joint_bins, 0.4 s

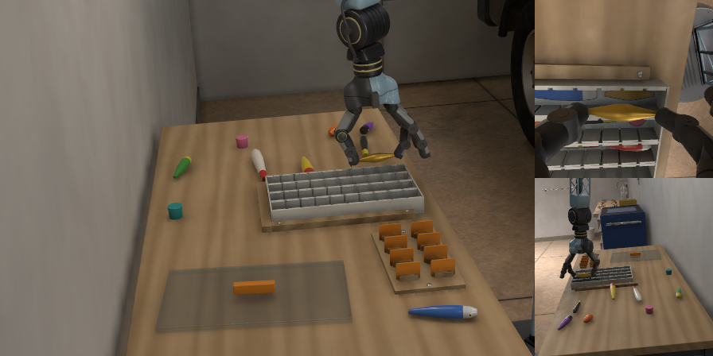R joints 32 59 4 130 -138 6 -48, 409 -187 78, -8 3 -100, -91 40 8, 74, tips 0 -52 176, 30 95 176, 0 46 178, -30 95 175. Torso joints 802. Camera 1319 1208 723, -39 -84 -38, -89 45 -7

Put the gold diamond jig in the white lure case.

142 131 141 141 118 148 132 145 128 119 129 128 137 123 128 134 128 128 137 124 130
